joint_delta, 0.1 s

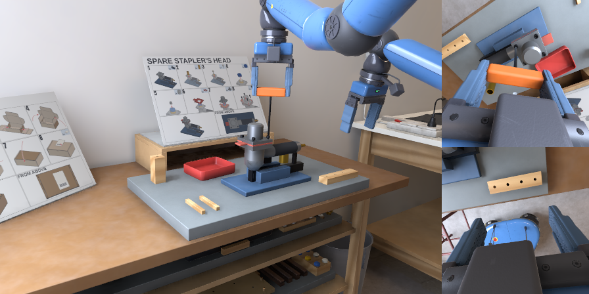R joints -7 9 103 -2 -101 8, 525 -169 203, 20 0 -98, -3 -100 0, 94. L joints -16 43 67 0 -110 155, 643 53 296, 0 0 -100, 65 76 0, 75. Torso joints 845. Base. Camera -102 741 419, 79 -56 -27, -58 -82 2

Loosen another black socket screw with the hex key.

R500501498500501500500 L501502496501500255490 B500500500
